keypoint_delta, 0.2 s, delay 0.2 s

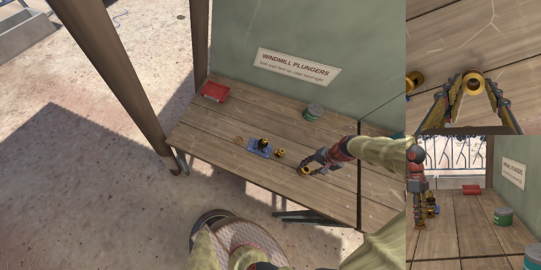R 527 778 217, -1 100 -1, 75 0 -66, 45. Base. Camera 1715, 0 88 47, 100 0 0

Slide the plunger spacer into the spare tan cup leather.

R499518500508501493494501506
